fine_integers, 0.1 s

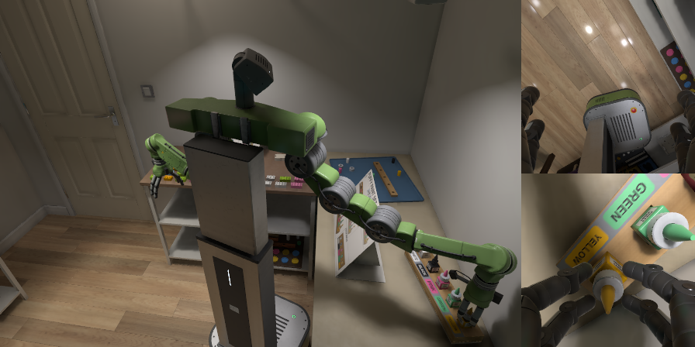R 45 -790 96, 0 0 -100, 97 -26 0, 27, tips 18 -22 146, 18 22 146, -18 21 146, -18 -21 147. L 76 543 162, 0 0 -100, 96 -30 0, 126, tips 18 74 147, 18 -74 147, -18 -74 147, -18 74 147. Base. Camera -804 -566 1061, 72 45 -54, 50 -86 -5
4501,-78963,9552,-24910,-19130,-13,2740,1827,-2169,14619,1842,2171,14645,-1842,2113,14648,-1842,-2135,14671,7650,54259,16172,-25286,-18626,-67,12610,1842,7400,14657,1842,-7407,14654,-1842,-7407,14654,-1842,7408,14653,0,0,0

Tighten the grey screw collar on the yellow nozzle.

4451,-78972,9658,-19214,-24835,-22,2349,1827,-2069,14619,1842,1871,14545,-1842,1813,14548,-1842,-1835,14571,7659,54244,16182,-25293,-18631,-48,12610,1842,7401,14657,1842,-7409,14653,-1842,-7409,14653,-1842,7409,14653,5,1,0
